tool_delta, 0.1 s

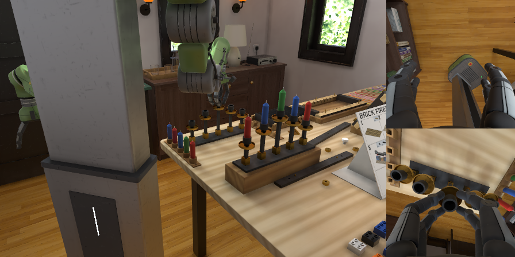R 115 413 1277, 0 100 0, -65 0 -76, 22, tips 18 -19 147, 18 19 146, -18 19 147, -18 -19 146. L -622 471 1004, 0 100 0, 89 0 46, 126, tips 18 74 147, 18 -74 147, -18 -74 147, -18 74 147. Base. Camera 599, -1 40 92, 100 2 0

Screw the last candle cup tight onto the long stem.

R500499500500500443500t500499500i500500500m500500499r500499500 L500500500 B500500500
